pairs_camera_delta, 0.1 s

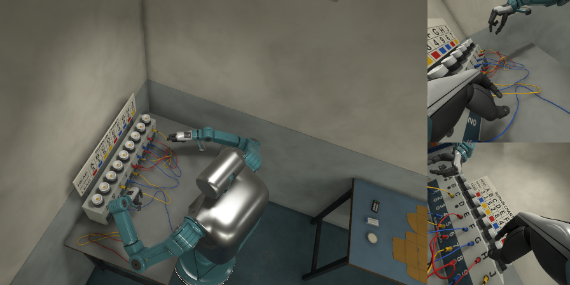R -250 -14 1748, -78 18 61, -63 -17 -76, 13, tips 15 27 124, 16 66 126, 6 44 74. L -396 310 1619, 19 53 83, -3 84 -54, 13, tips 15 -27 124, 15 -67 125, 6 -44 74. Base. Camera 1726, 14 -54 -83

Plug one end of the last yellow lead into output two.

R: position x=+0 y=+0 z=+0 rotation rx=+0.0 ry=+0.1 rz=+0.0 thumb thumb_x=+0 thumb_y=+0 thumb_z=+1 index index_x=+0 index_y=+0 index_z=+0 middle middle_x=+0 middle_y=+0 middle_z=+0 | L: position x=-20 y=+45 z=-4 rotation rx=-0.1 ry=+8.2 rz=-9.0 grip=+1 thumb thumb_x=+1 thumb_y=+0 thumb_z=+0 index index_x=+0 index_y=+0 index_z=+0 middle middle_x=+0 middle_y=+0 middle_z=+0 | base forward=+0 left=+0 turn_left=+0.0
